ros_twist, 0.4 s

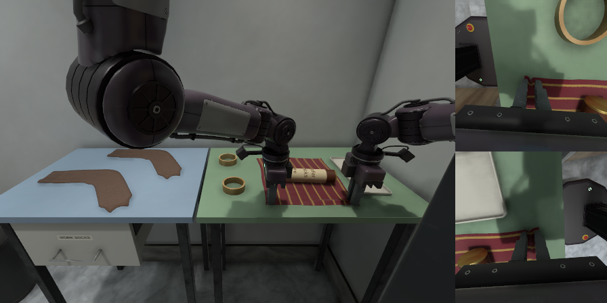R 324 -167 13, 0 0 -100, -100 6 0, 12. L 319 64 13, 0 0 -100, 100 -6 0, 12. Base. Camera -156 167 379, 91 4 -42, 4 -100 -1

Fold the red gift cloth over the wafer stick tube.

right_twist: {linear: {x: 0.004, y: -0.001, z: 0.000}, angular: {x: 0.00, y: 0.01, z: 0.00}}
right_gripper: {position: 0.007}
left_twist: {linear: {x: 0.003, y: -0.002, z: 0.000}, angular: {x: 0.00, y: 0.00, z: -0.02}}
left_gripper: {position: 0.000}
cmd_vel: {linear: {x: 0.000, y: 0.000}, angular: {z: 0.000}}
